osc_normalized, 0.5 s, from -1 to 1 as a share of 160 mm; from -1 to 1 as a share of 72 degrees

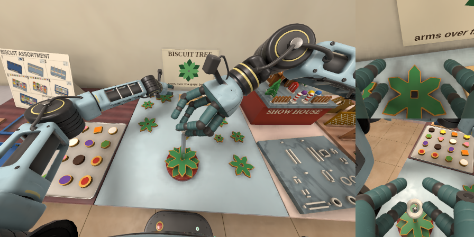R 314 0 248, -27 75 -60, 94 34 0, 19, tips 19 -17 131, 19 17 131, -19 18 131, -19 -19 131. L 740 114 54, 79 -13 -60, -16 -99 0, 73, tips 19 45 131, 19 -44 131, -19 -45 131, -19 45 131. Base. Head 3 47. Camera 134 4 459, 68 4 -73, 5 -100 0

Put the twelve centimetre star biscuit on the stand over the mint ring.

[-0.003, 0.018, -0.055, 0.000, 0.000, 0.000, 0.66, 0.000, 0.000, 0.000, 0.000, 0.000, 0.000, 0.000, 0.000, 0.000, 0.000, 0.006, 0.005, -0.006, -0.001, -0.099, 0.000, 0.000, 0.000, -0.31, 0.000, 0.000, 0.000, 0.000, 0.000, 0.000, 0.000, 0.000, 0.000, 0.000, 0.000, 0.000, 0.000, 0.000, 0.000, 0.000, 0.000]
